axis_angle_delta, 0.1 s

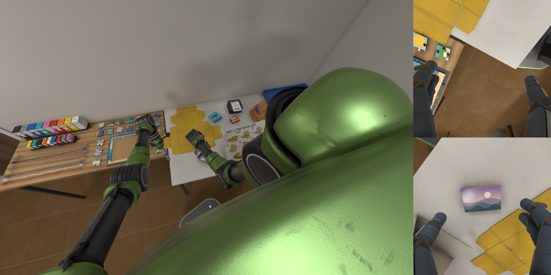R 426 -271 95, 0 0 -100, 86 51 0, 112, tips 0 -65 146, 12 64 147, -12 64 147. L 566 -42 230, 0 0 -100, -100 0 0, 126, tips 0 75 145, 12 -74 147, -12 -74 147. Base. Camera 89 -41 1054, 40 -30 -86, -59 -80 0

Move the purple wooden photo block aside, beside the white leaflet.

right position: -0.1 0.0 -2.5; gripper: 10.9; thumb: 0.0 0.3 0.1; index: 0.0 -0.2 0.0; middle: 0.0 -0.2 0.0
left position: 0.0 0.0 0.0; rotation: -0.59 -0.81 -0.01 0.1
